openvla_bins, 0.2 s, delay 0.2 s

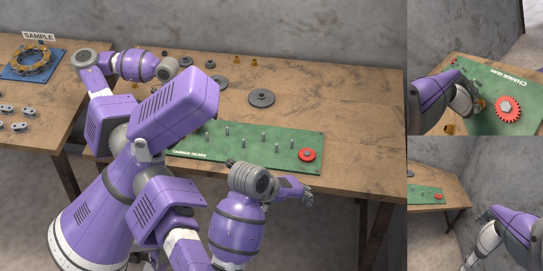R 193 174 1289, 6 67 74, 88 -38 27, 96, tips 15 -12 123, 21 106 124, 4 106 125, -13 107 122. L -30 -43 1853, 7 67 74, -83 -37 41, 10, tips 15 -34 123, 24 -60 125, 6 -59 124, -10 -43 56. Base. Camera 1390, -6 -67 -74

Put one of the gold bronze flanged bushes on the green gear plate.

128 128 128 128 128 128 255 128 128 128 128 128 128 128 128 128 128 128 128 128 131 131 128 128 128 0 128 128 128 128 128 128 128 128 128 128 128 128 128 128 128
